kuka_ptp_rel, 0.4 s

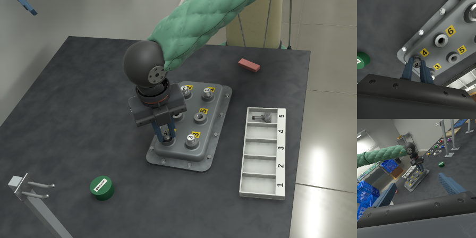R joints 18 24 2 103 -96 71 -34, 814 -272 285, 47 84 -27, 80 -54 -27, 110. L joints 73 13 -93 48 -99 73 -105, 998 69 62, 0 0 -100, -62 79 0, 19. Torso joints 836. Camera 1469 388 718, -58 -34 -74, -35 92 -15

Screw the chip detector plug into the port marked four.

L: PTP_REL {A1 0.47, A2 -0.05, A3 -1.23, A4 -0.06, A5 1.15, A6 -0.50, A7 -47.30}
L: GRIP(0.0)
